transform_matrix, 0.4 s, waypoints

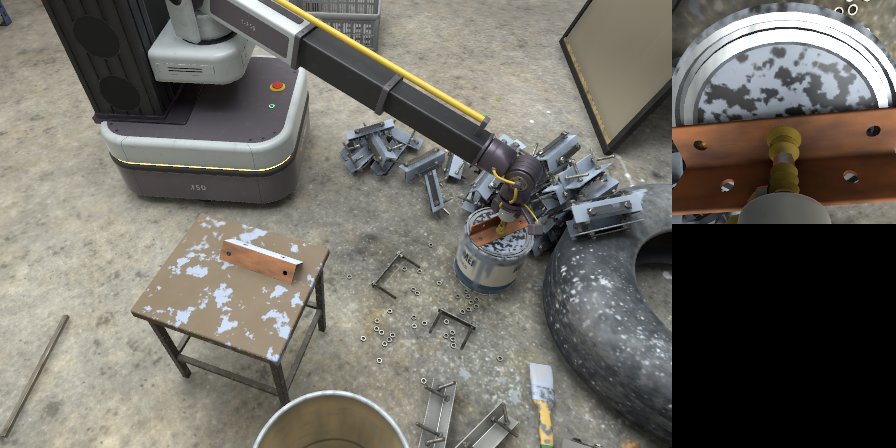R 842 -404 172, 0 0 -100, -78 -63 0, 40. Camera 516 -1194 1091, -7 64 -76, 100 10 -1
matrix: 0.626 -0.780 -0.003 0.842 -0.780 -0.626 -0.003 -0.404 0.000 0.004 -1.000 0.172; gripper: 0.040

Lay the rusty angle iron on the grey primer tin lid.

matrix: 0.611 -0.775 0.163 0.823 -0.772 -0.628 -0.091 -0.394 0.173 -0.070 -0.982 0.268
